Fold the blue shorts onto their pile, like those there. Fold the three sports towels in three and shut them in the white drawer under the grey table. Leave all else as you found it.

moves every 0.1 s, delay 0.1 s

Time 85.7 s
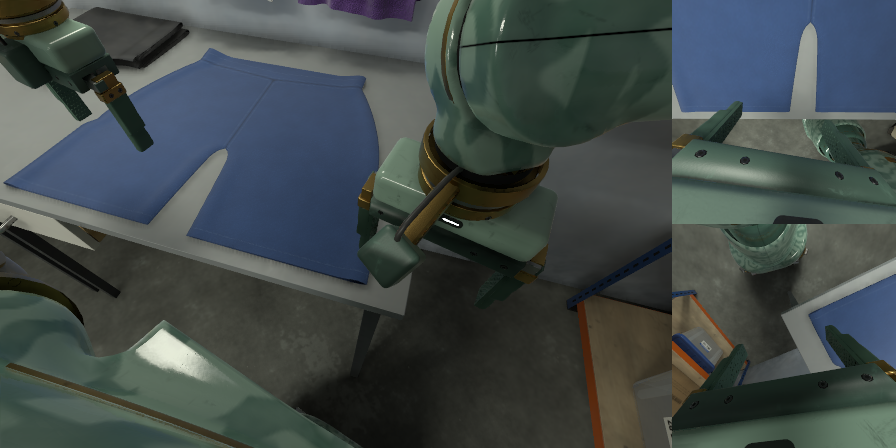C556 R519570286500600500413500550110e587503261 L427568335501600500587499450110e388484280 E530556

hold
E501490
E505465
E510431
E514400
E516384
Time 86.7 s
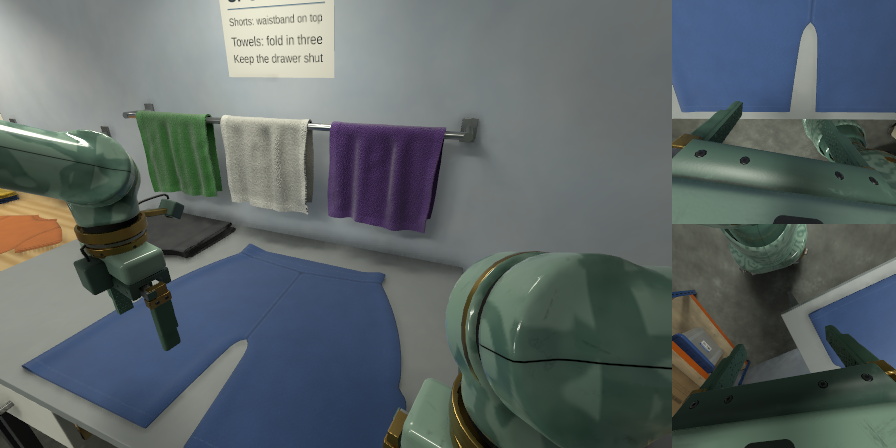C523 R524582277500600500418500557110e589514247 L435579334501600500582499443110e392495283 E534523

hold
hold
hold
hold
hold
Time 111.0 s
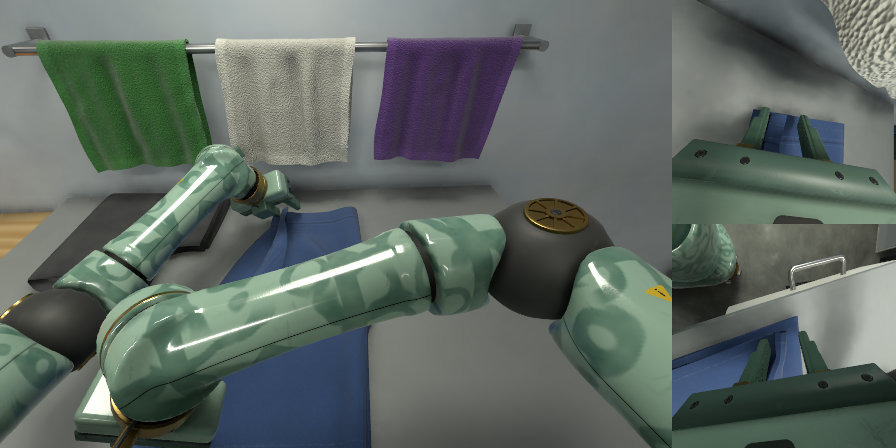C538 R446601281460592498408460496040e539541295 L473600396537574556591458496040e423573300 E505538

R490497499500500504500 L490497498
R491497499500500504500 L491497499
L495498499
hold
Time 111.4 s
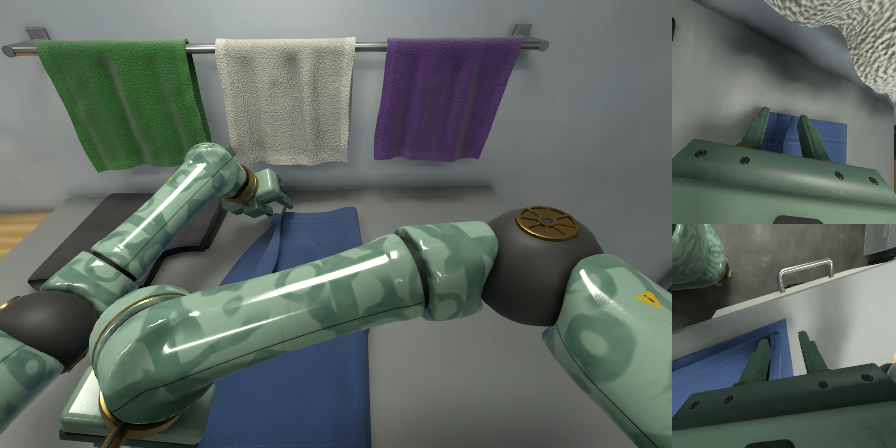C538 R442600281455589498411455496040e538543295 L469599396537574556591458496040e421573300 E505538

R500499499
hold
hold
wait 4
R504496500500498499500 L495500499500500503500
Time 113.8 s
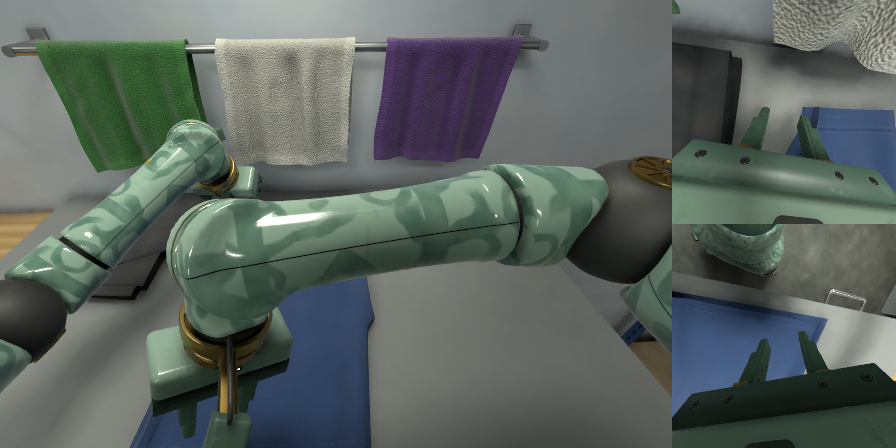C538 R468588285475596488417472451040e553534298 L454594390513584553599493487040e414569300 E505538

R534493506503483494500e519496500 L494484490498505505500
R534493506503483494500e519494499 L493485490497505505500
R531493505503484495500e517494499 L493487491497504504500
R519495503502490496500 L496490495
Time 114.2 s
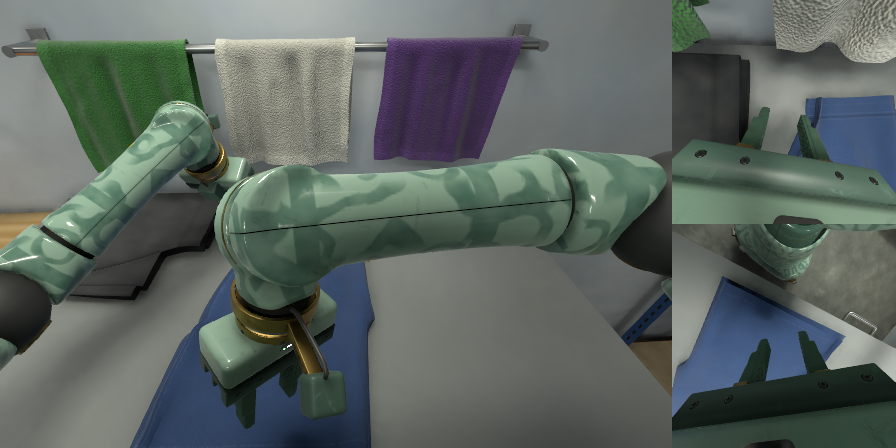C538 R482586287485598487430480432040e562532297 L451588387511586549598499480040e411566300 E505538

R508498501 L499496497500501501500
hold
R500500500500500500500
hold
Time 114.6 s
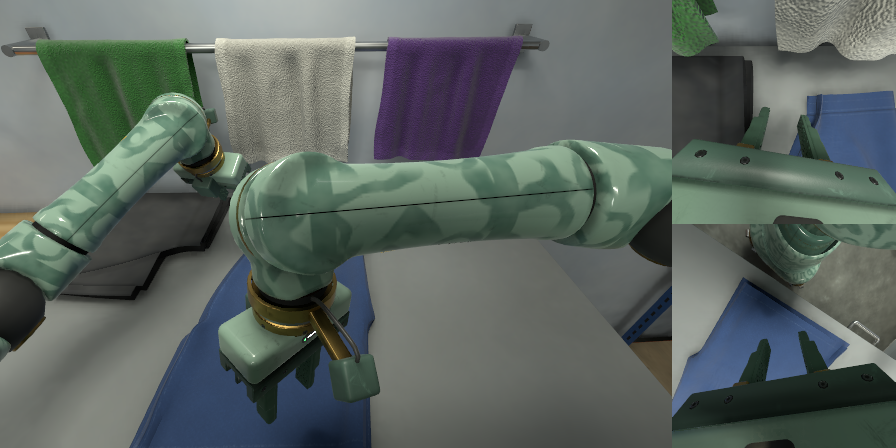C538 R485585288488599487434483427040e564531297 L450586386510586549598500478040e410564300 E505538

B500501501
B496506508
B489515519
B482525531
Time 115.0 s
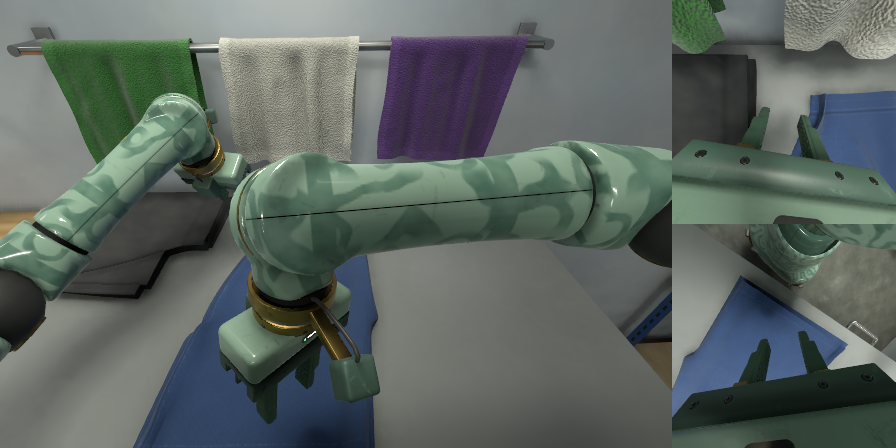C538 R485585288488598487434482427040e565531297 L450586385510587549598501479040e411564300 E505538

B478530538
B478530538
B482525531
B489515519
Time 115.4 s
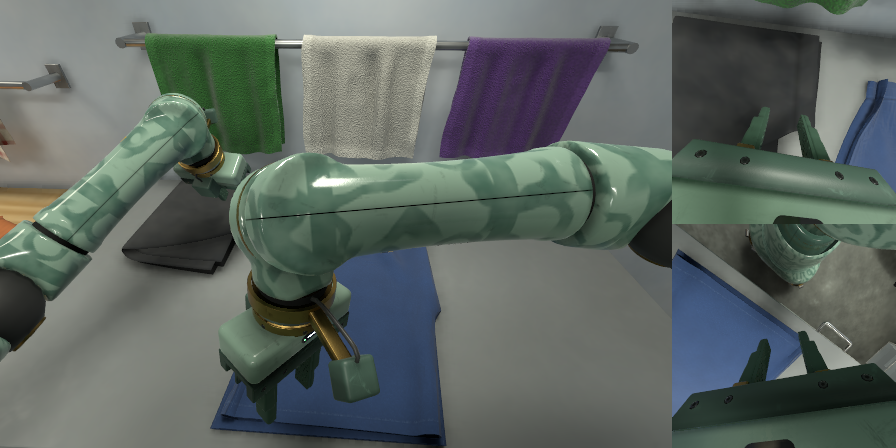C537 R486585288488599487434483427040e568531297 L450586386511586549598500479040e414564302 E505538

hold
hold
hold
hold
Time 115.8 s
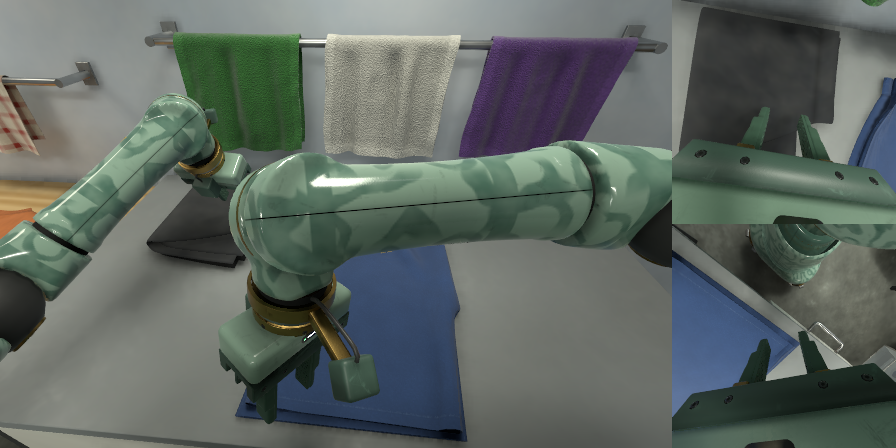C538 R485585288488599487434483427040e564531297 L450586386511586549598500478040e410564300 E505538

hold
hold
hold
R510500500502497499520 L505499487499506503520
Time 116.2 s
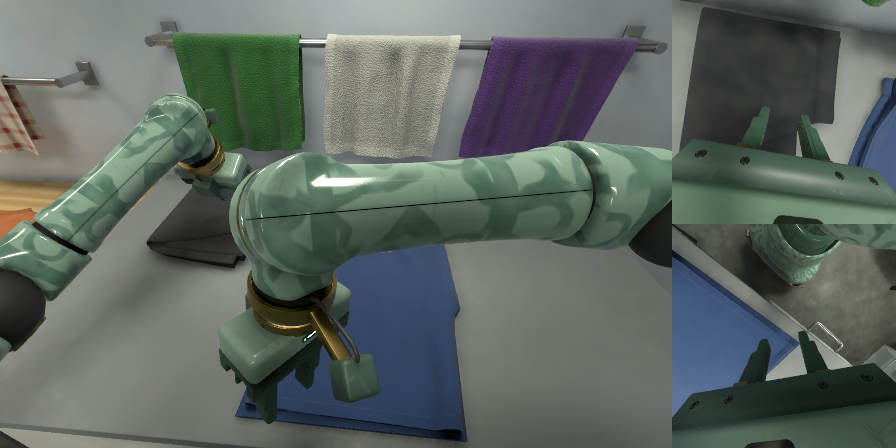C538 R485585288488599487434483427040e564531297 L450586386510587549598500479040e410564300 E505538

R520501500503494498500 L509498474498512506500
R525501500504492498500 L511498467497515508500
R525501501504492498500 L512498468497515509500
R525501502505493497500 L511499468497515509500
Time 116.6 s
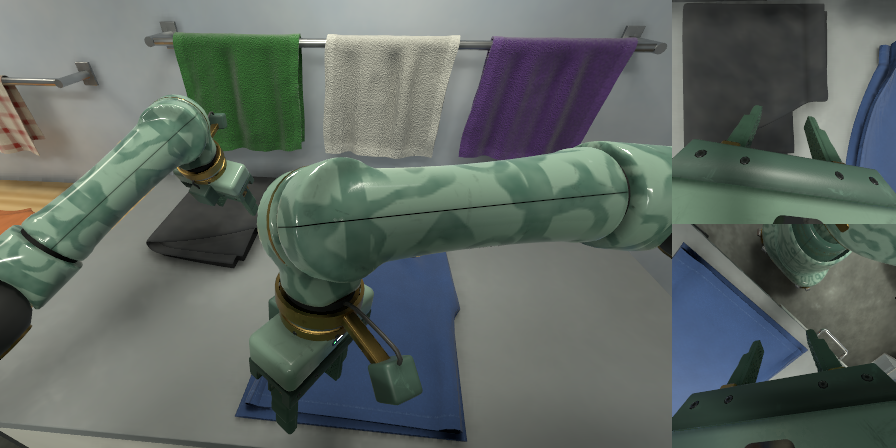C537 R493585288491599491440487421060e569530297 L454586376511589545593508463060e407565298 E505538

R524501501505493497500 L511499468497515508500
R525501500504493498500 L511499467496515508500
R525502501504492498500 L511499467496515508500
R525502501504492497500e519504495 L512498467496516508500
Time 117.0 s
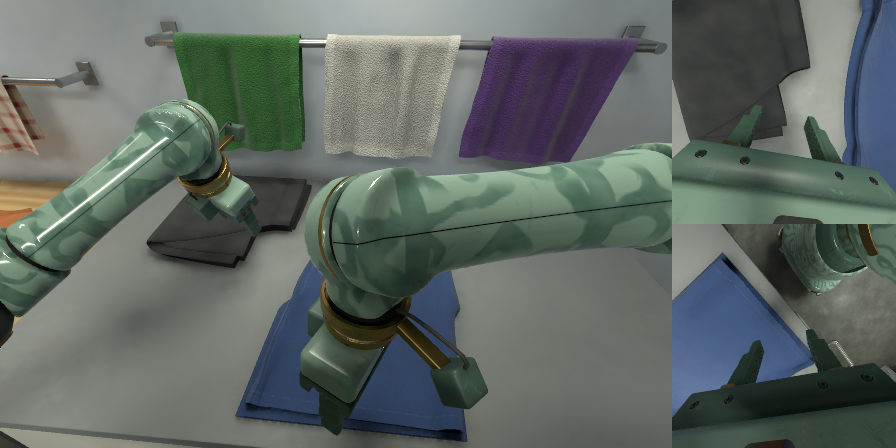C537 R504586289495600497448495415060e578530295 L458585363509591540581517444060e404565297 E505538

R524501501504493497500 L511498468497515508500
R524501501504493497500 L510498468497515509500
R525501501504493497500 L511498468497515509500
R524501501504492498500 L511498468496515508500
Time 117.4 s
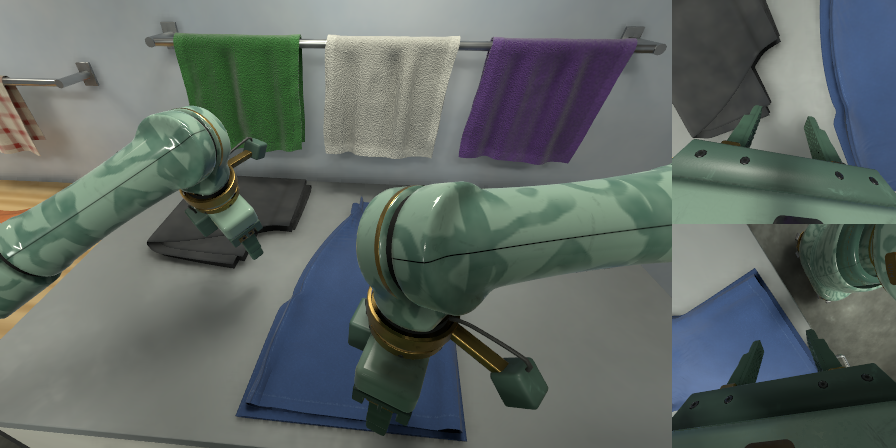C537 R514587290499600503458502409060e586531292 L462585350506594535565523428060e402563296 E505538

R523501501504492498500 L511498467496515508500
R518503501503493498500 L511501464496516507500
R513504501502493498500 L512505460496517505500e499498501
R510504501502493498500 L512507459495517504500e499501500
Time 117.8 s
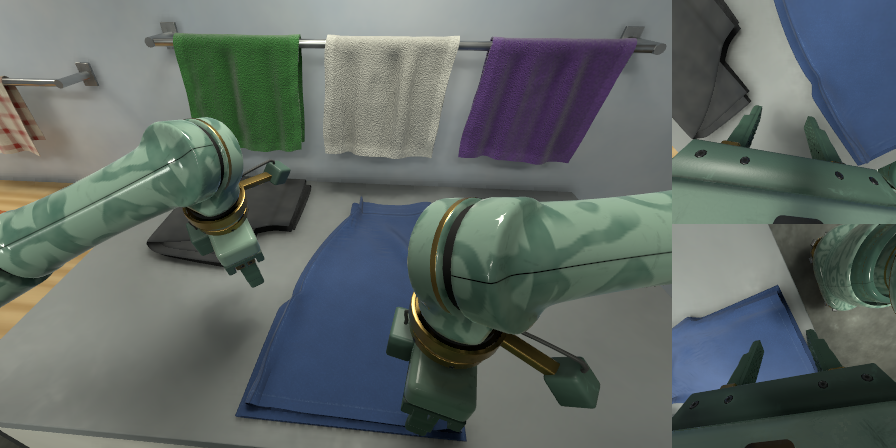C537 R522588290500600507468507406060e594532289 L467585336503595530545526414060e401559297 E505538

R510504502502493499500 L513508458494517504500e501500501
R510504501502493499500 L513506458495516504500e503497502
R510505501502493499500 L513507457495516505500e506498504
R509504502502493499500 L513507458495517505500
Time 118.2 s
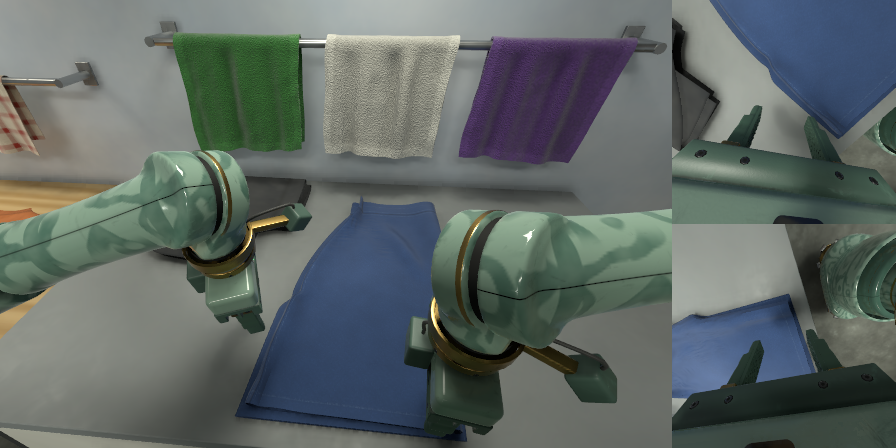C537 R526590291501599510478510403060e598535287 L472588318503597523522522405060e401558298 E505538

R510504502502493499500 L513507459495517504500
R510504502502493499500 L512507459495517504500
R509504501502493499500 L511507460495516504500
R506502500 L507504475497510503500
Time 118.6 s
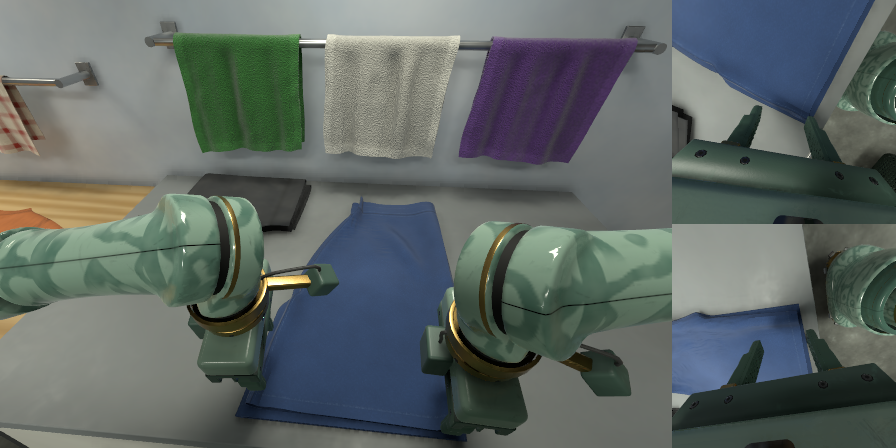C537 R530592292501599513488513402060e602538285 L477592302502599516497516401060e405557300 E505538

R502501500 L503501490
L500500498499500500500
hold
R500501499 L500501500
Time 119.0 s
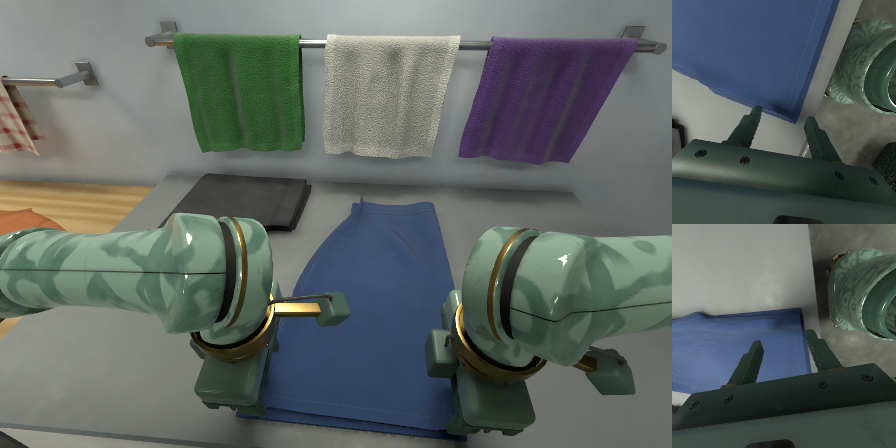C538 R531592292501599514491514401060e603539284 L478593297501599514491514401060e408556301 E505538

R499510499 L500510499e500514497
R497520498 L499520499e499524493
R497526498 L499526499
R497524498e497523500 L499524499
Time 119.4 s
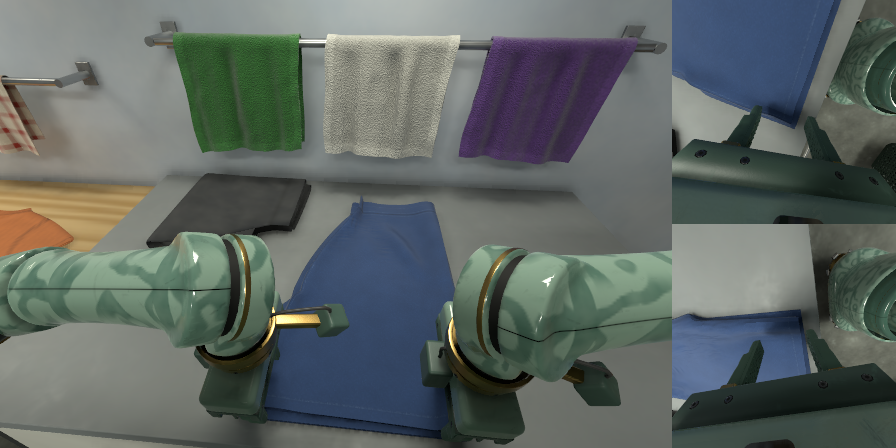C538 R531598292501599514491514401060e603542284 L478598297501599514491514401060e408561300 E505538

R498517499 L499517498
R499510500 L499509499
R500506500 L500506500
R500505499 L500506499
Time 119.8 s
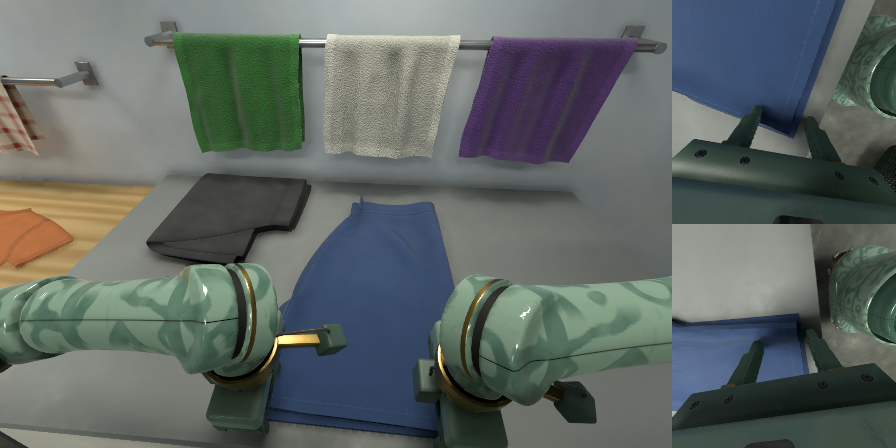C538 R530604292501599514490514401060e602549284 L477604297501599514491514401060e407569297 E505538

R500505499 L500505499
R500505499 L500505500
R500505500 L500506500
hold
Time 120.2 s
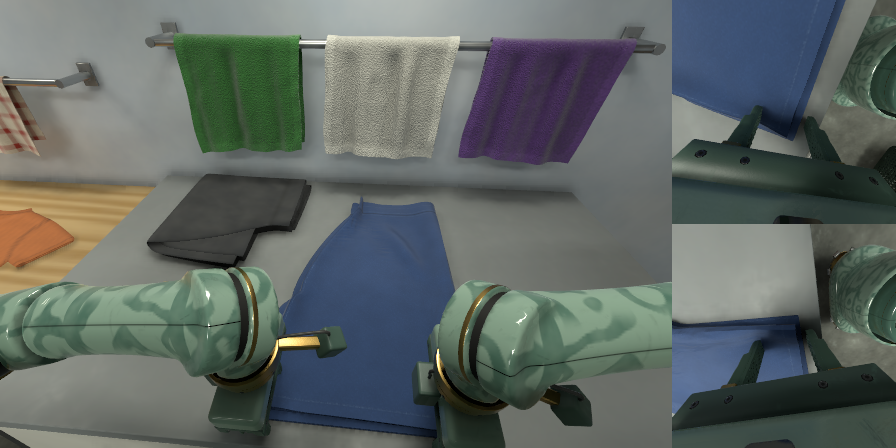C537 R530606292501599514490514401060e602551284 L478606297501599514491514401060e407570296 E505538

hold
R500504501501500500460 L500505500501500500460
R500503501501500500460 L500504501501500500460
R501502505501500499460 L500503505502500500460
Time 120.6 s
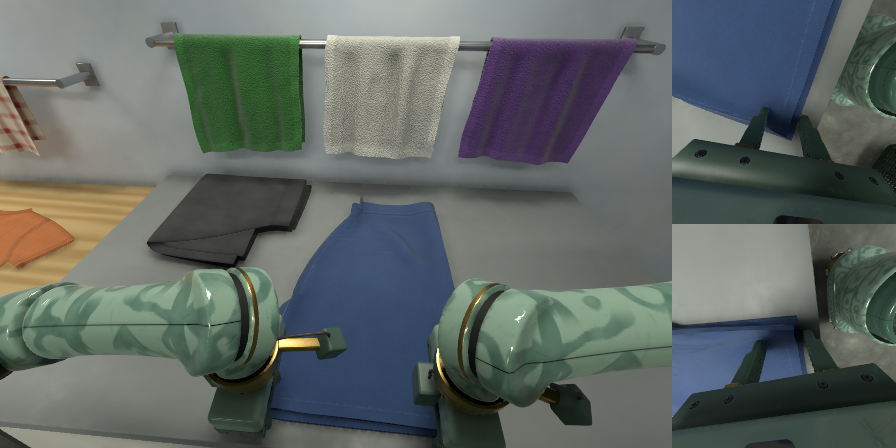C537 R530606292501599513491513401038e602551284 L478606296501599513491513401028e407570297 E505538

R501501506501500500490 L500502506501500500490
R501501505501500500493 L500503505500500500495
R501501504500500500493 L500502505
R500502506 L500502505
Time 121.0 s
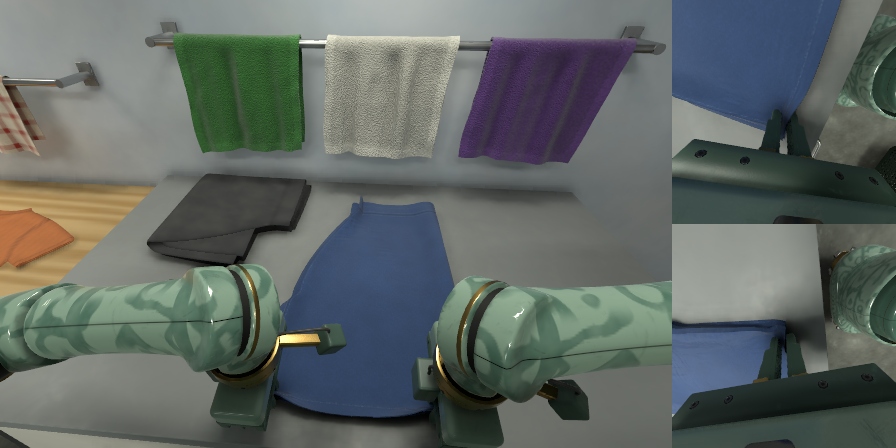C537 R530606293501599514491514401008e602551284 L478606299501599514491514401004e407571296 E505538

R500503506 L500503505
R501504506 L500503505
R501504505 L500503505
L500503504
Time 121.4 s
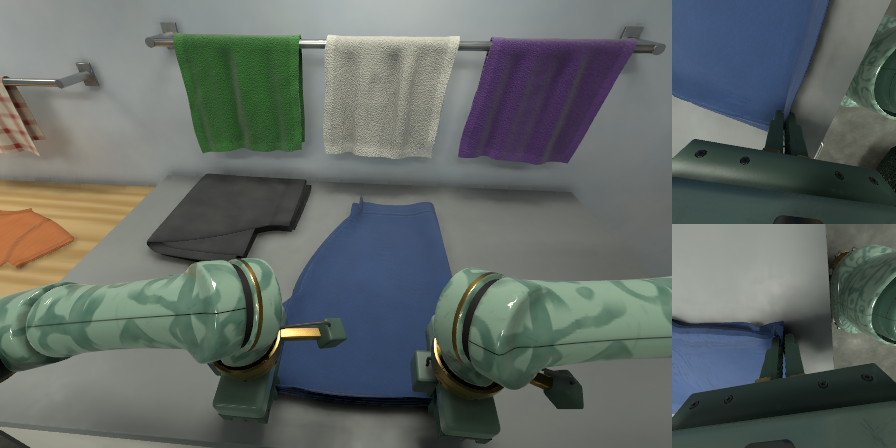C537 R530606295501599514491514401006e602551284 L478606300502599514490514401004e407571296 E505538

R500503502500500500490
hold
hold
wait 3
R500496503 L500496503e502499502
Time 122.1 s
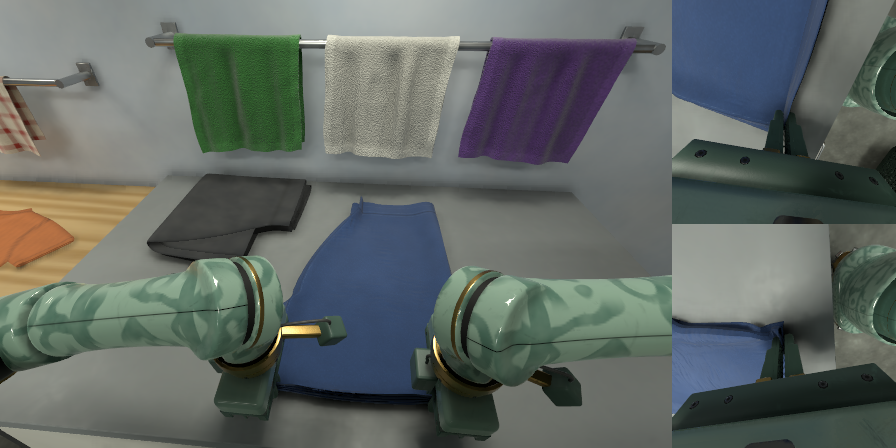C537 R530606296501599514491514401005e602551284 L478606301502599514490514401004e407571296 E505538

R500489505 L500489505e502492505
R500484506 L500484506e502486507
R501482504 L500482505e501483507
R501482504 L501482504e501484506
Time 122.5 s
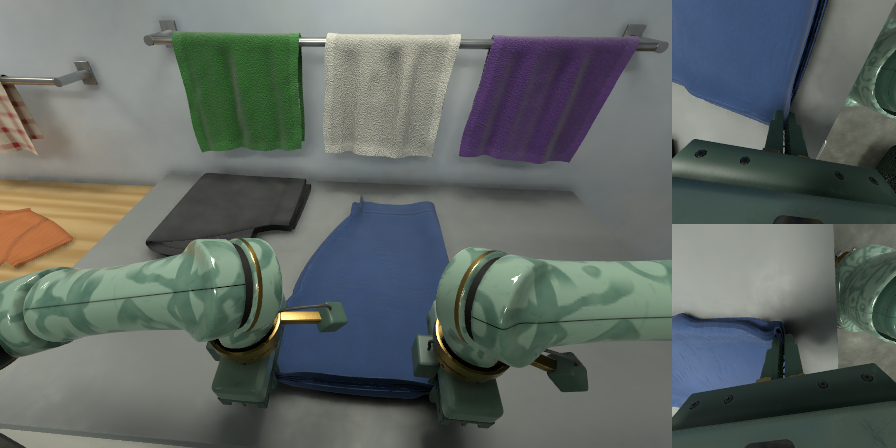C538 R530602297501599513491514401004e602548284 L478602302501599514491514401004e407568297 E505538

R500483504 L501483504e502485505
R500489503 L500489503
hold
hold
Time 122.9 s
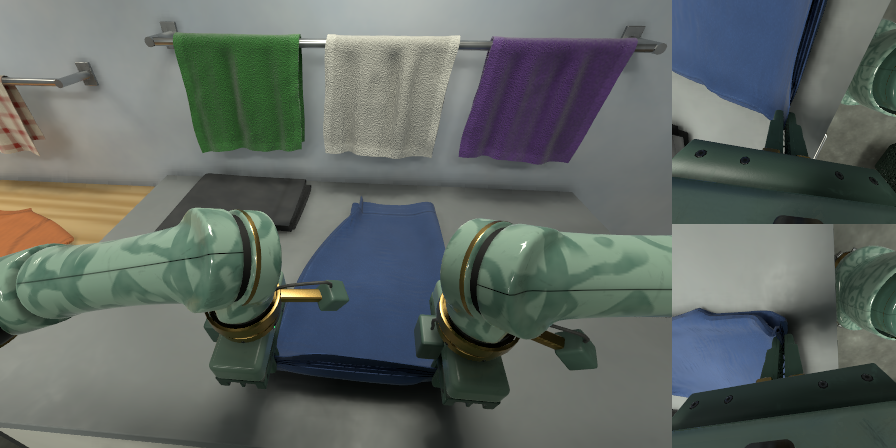C537 R531596299501599514491514401004e602543284 L478596304501599514491514401004e408562300 E505538

L500500499
hold
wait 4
R501488511 L501488511
R502477523 L502477524
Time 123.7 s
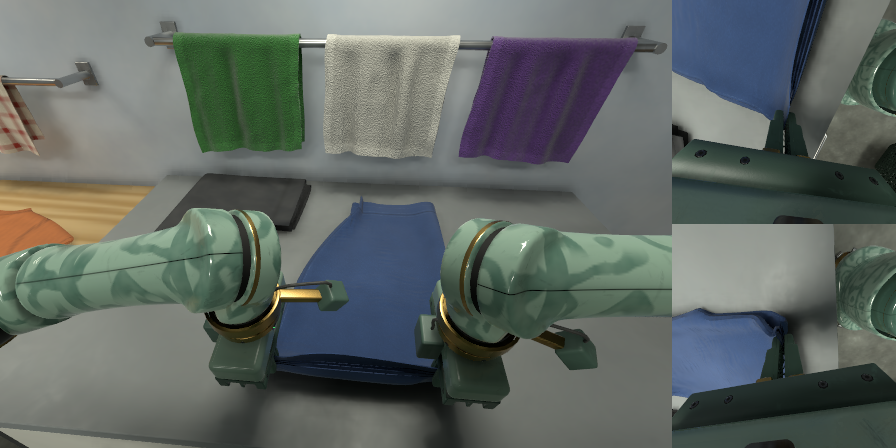C538 R531596299501599514491514401004e602543284 L478596304501599514491514401004e408562299 E505538

R503471530 L503471530
R503471530 L503471530
R503471529 L502471529e505474507
R503471529 L502472530501499500500
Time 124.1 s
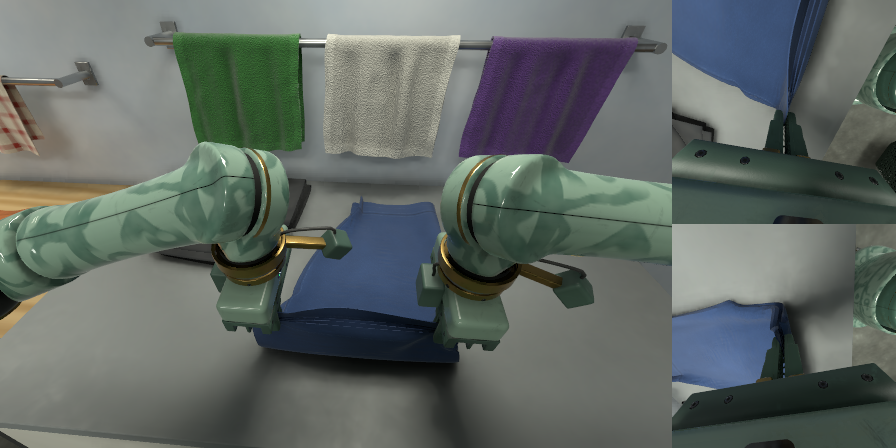C538 R532587308501599513491513401004e601537285 L479587313501599513490513401004e410554302 E505538

R503475531 L502475531
R503477534e490494505 L503477534
R503479535 L503479535e511483505
R503480535 L503480535
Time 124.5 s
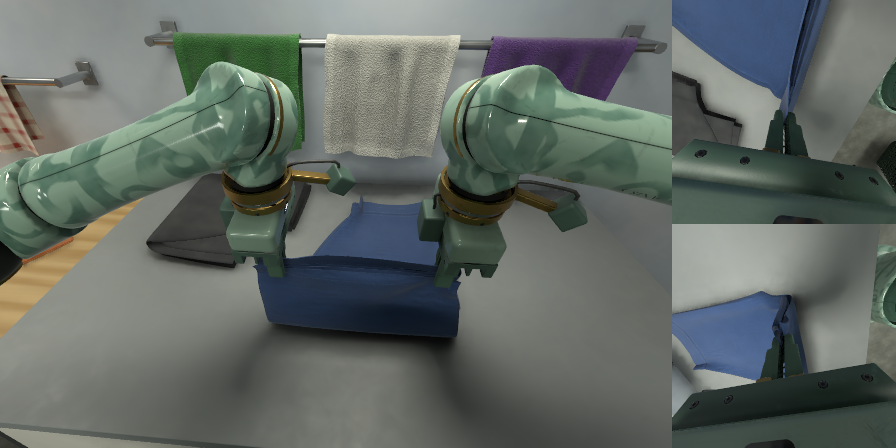C538 R533575323501599513491513401004e598532287 L480575328501599513491513401004e413545305 E505538

R503488532 L502487533
R503496529 L502495530
R503502527 L502502527
R503502528 L502503527
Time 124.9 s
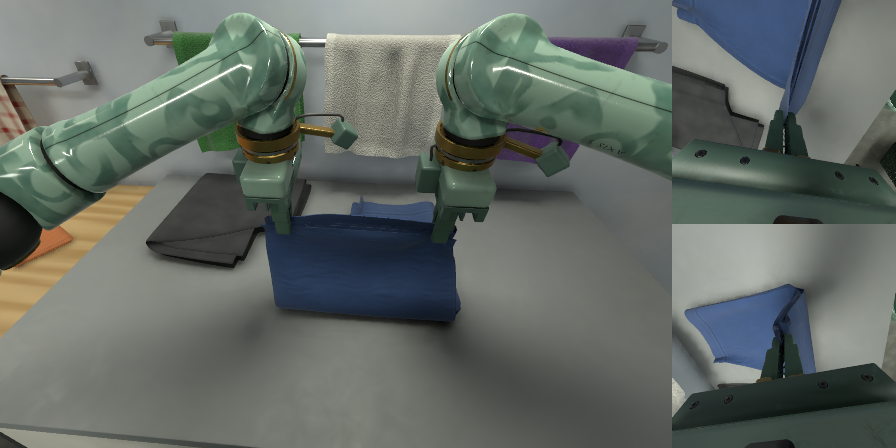C538 R534570336501599513491513401004e592531289 L482570341501599513491513401004e419541307 E505538

R503502528 L502502528
R503503528502500500500 L501503528e520510503
R503509528503500499500 L501510528503500500500
R503516530505500499500 L502517530505500500500
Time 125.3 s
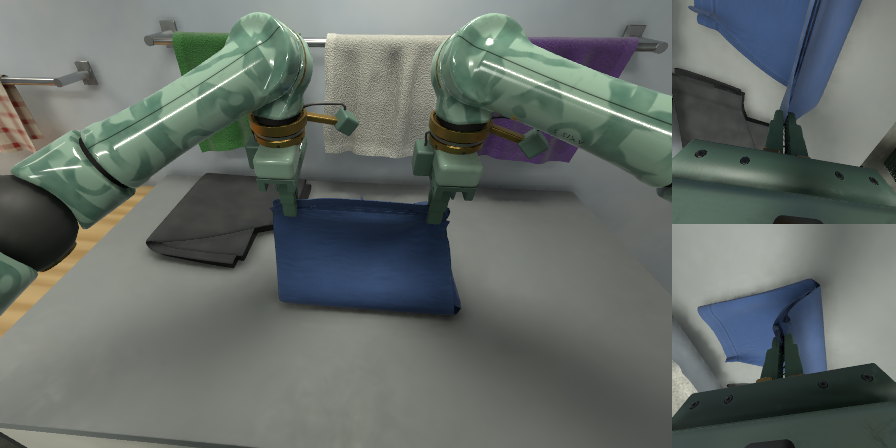C538 R535570346501599513491513401004e586533292 L483570352501599513491513401004e426544308 E505538

R503520531506500499500 L502520531506500501500
R504520531506500499500 L502520531506500500500
R504519530506500499500 L502520530506500500500
R503520530506500499500 L501520530507500500500
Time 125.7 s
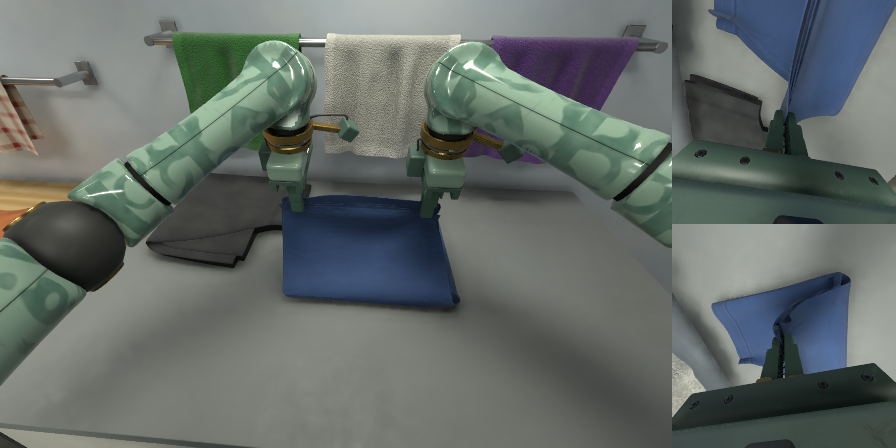C538 R536578361502598519491519402004e580539295 L484578366502598519491519402004e434551308 E505538

R503523528506500499500 L501523528507500500500
R503526525506500499500 L501525526506500500500
R503527523506500499500 L501527524506500500500
R503526523507501499500 L501527523506500500500
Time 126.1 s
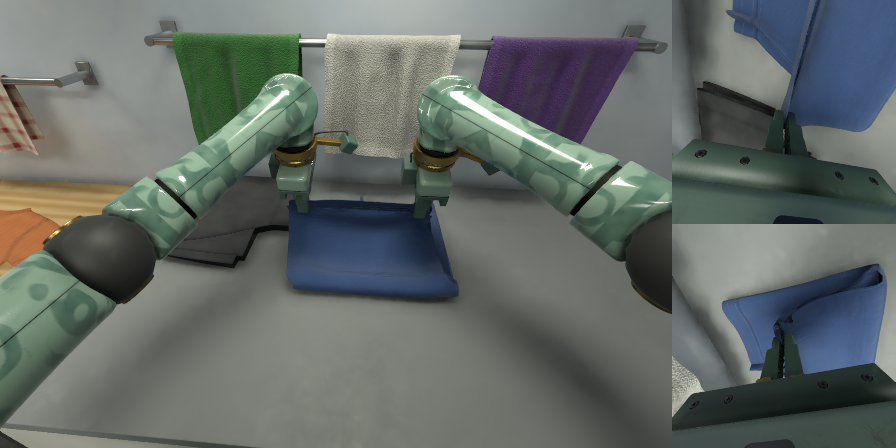C538 R537587372502597525491525404004e573544296 L485587377503597526491526404004e441554308 E505538

R503526523507501499500 L500527523506500500500
R503525522506500499500 L500525522506500500500
R503516514 L499516514505500500500
hold
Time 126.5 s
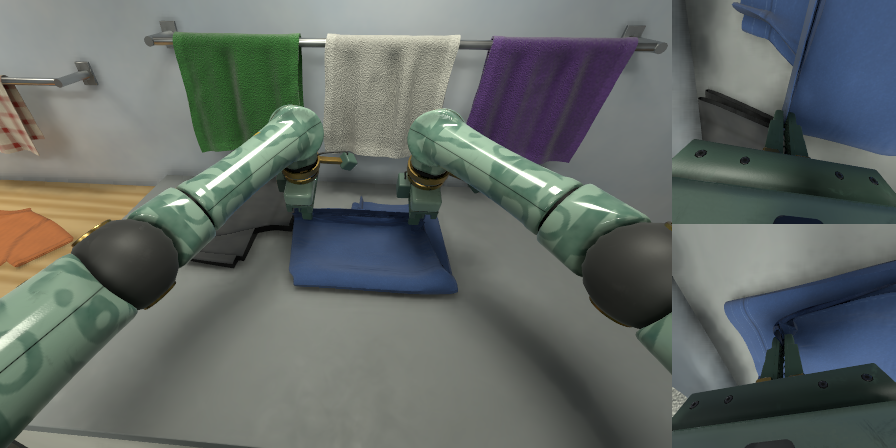C538 R538598382503595532491532406004e565549297 L486598387503595532491532406004e447555307 E505538

hold
hold
hold
R501500500
R501500500501500500536 L498500500500499501536
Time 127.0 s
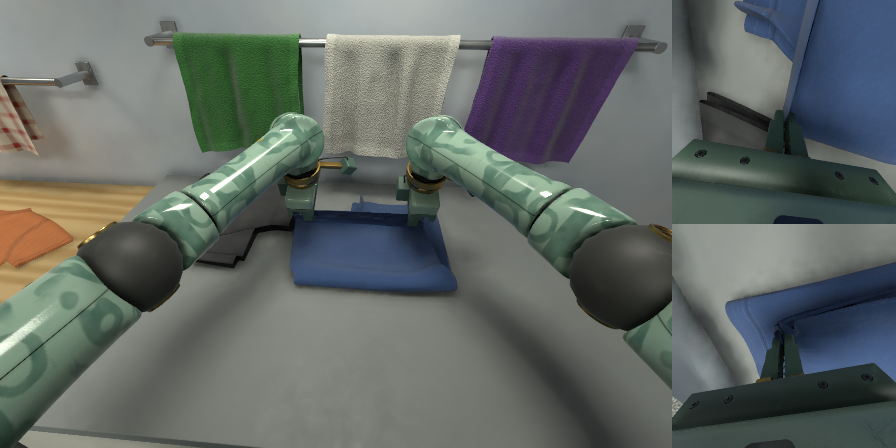C538 R538600383503594534491534406004e564549297 L486600388504594534491534406004e448555307 E505538

L499500500
R501500501 L501500501
hold
R499499501 L501499501501500500500
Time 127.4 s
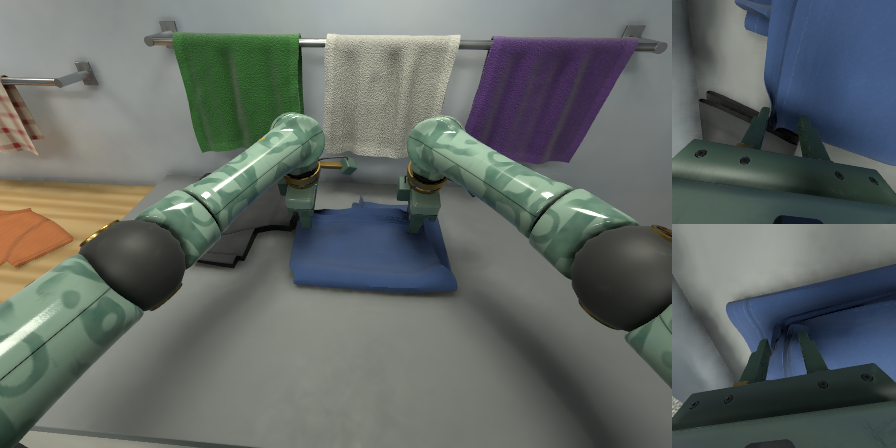C538 R539600383503594534491534406040e564549297 L486600388503594534491534406040e449555307 E505538

R500499506502500499500 L501499506503500500500
R501498511505500499500 L502498511505500499500
R502497513506500499500 L502497513506500499500
R502497514506500500500 L502497514506500499500
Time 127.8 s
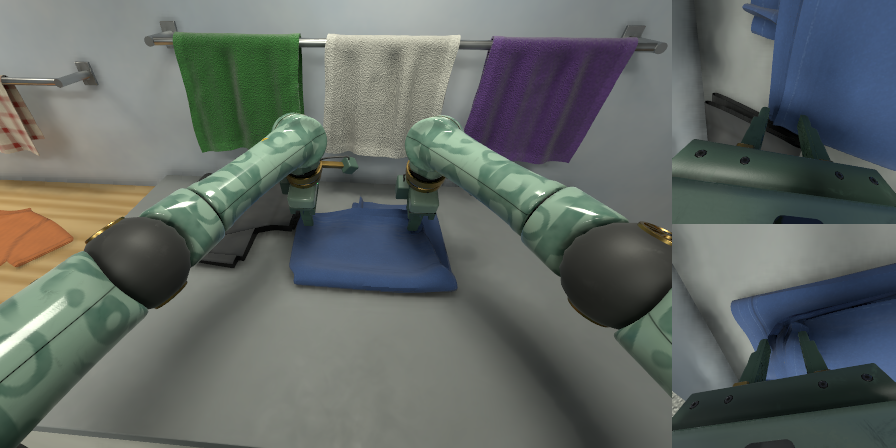C538 R539600386503593537492537407040e561549297 L487600391503593537492537408040e450554307 E505538

R500497514507500500500 L501497514506500500500
R501497514507500499500 L501497514506500500500
R501497514506500499500 L501497513507500500500
R501495513506500499500 L501495512506500499500
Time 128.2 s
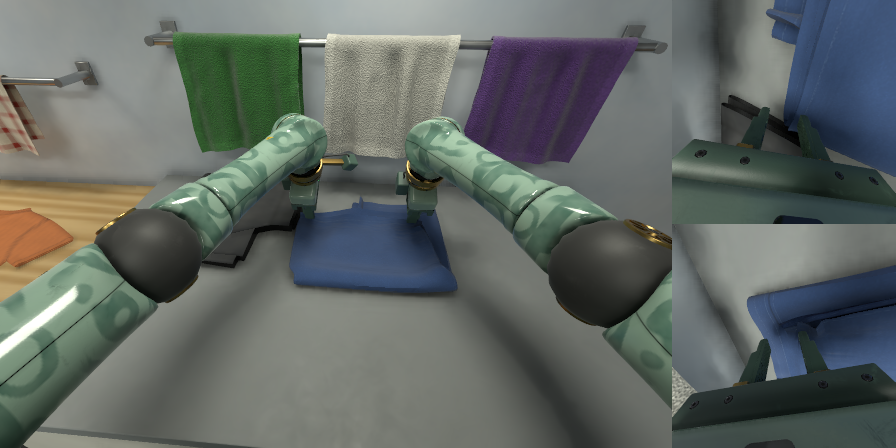C538 R539599392504589545492545411040e557548297 L487599397504589545492545411040e455551306 E505538

R500488507 L500488507504500499500
R501481500502500500500 L501480501
R500476497 L499476497
R500477494500501501500 L499477494500499500500
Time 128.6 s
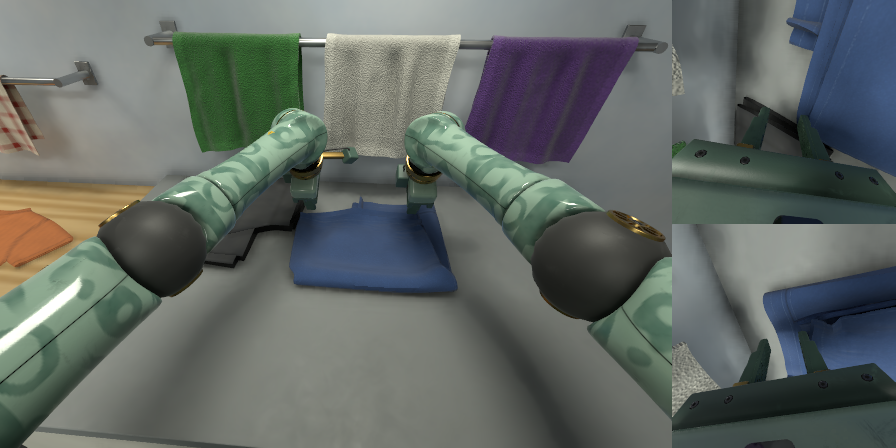C538 R540595395505587550492550414040e555546297 L487595400504587550492550414040e455549307 E505538

R502482487497506503500 L497482487497494498500
R505488478495512506500 L494488479494489495500
R507491473494515507500 L492491475492486494500
R507492472493515507500e527498496 L491492474492485494500
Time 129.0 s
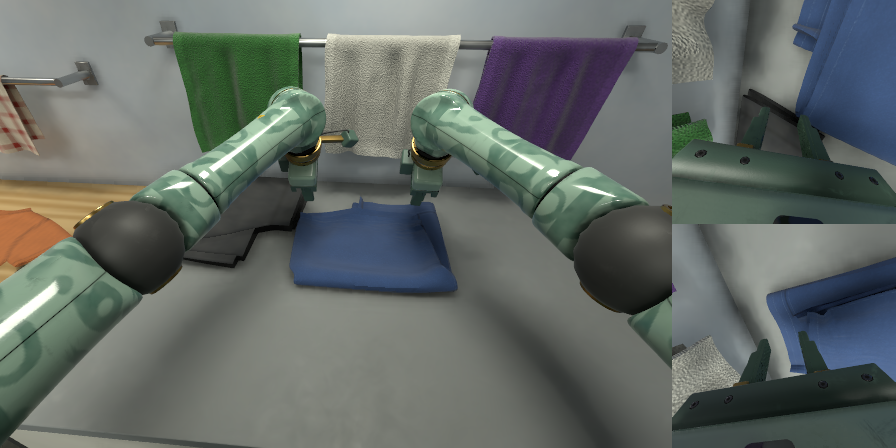C538 R541587390505588547483547413040e565545297 L486587395503588547501547412040e448550308 E505538

R507492473493515507500e524496496 L492492474492485494500
R507492472493515508500e522497497 L492492473492484494500
R507492472493515508500e521498496 L492492473492484494500
R506492474493514507500e518496495 L492492476493486494500
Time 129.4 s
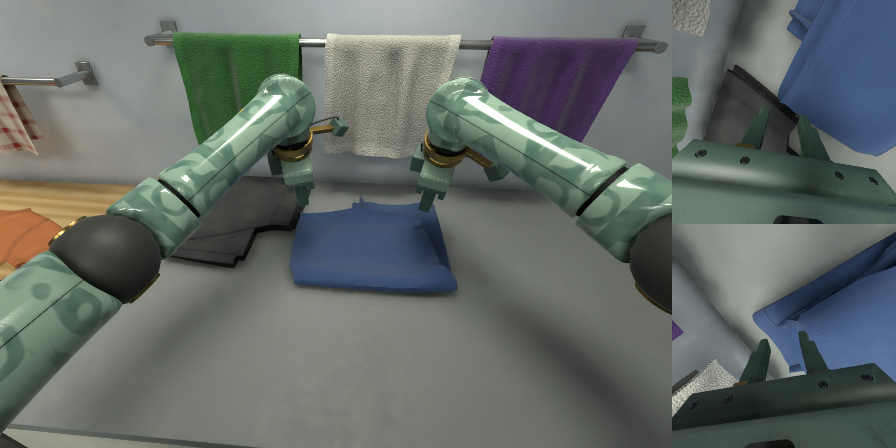C538 R544584379505593538460536416040e576544296 L483584385502593538524536410040e441554308 E505538

R504495483495509504500 L495495484495491496500
R501499493
hold
R500500499 L500500499
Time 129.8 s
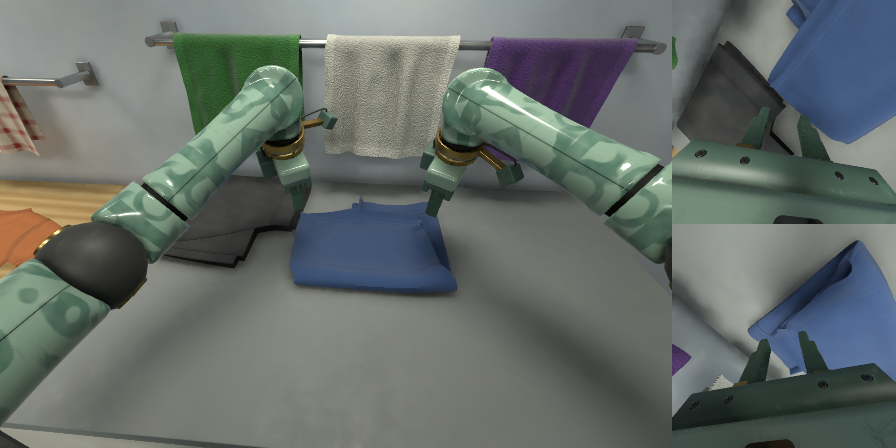C537 R545582372503595531447528420040e581543295 L480582379503595532537529412040e438556307 E505538

hold
hold
hold
R499502492497498495525 L504503492499505497525
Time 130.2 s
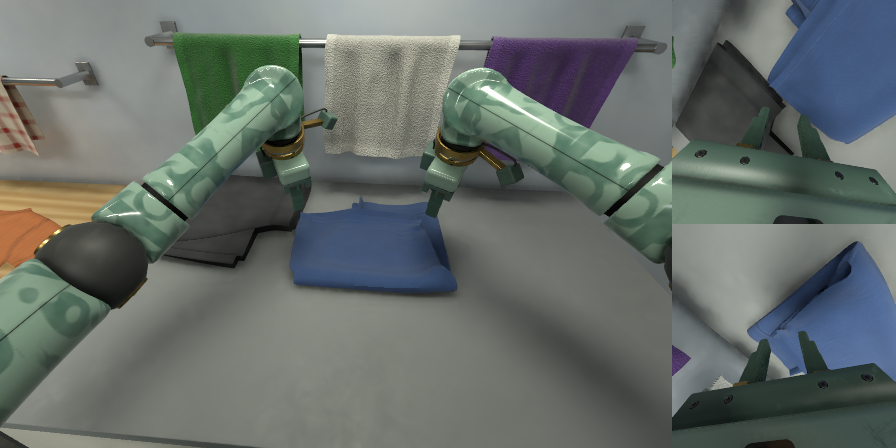C538 R545582372503595531447528420040e581543295 L480582379503595531537528412040e438556307 E505538

R498505484494496489500 L507505483498509494500
R496506479492494486500 L506506479498511492500
R496506479492494486500 L506506479498511492500
R498506480492494486500 L507506480498511492500
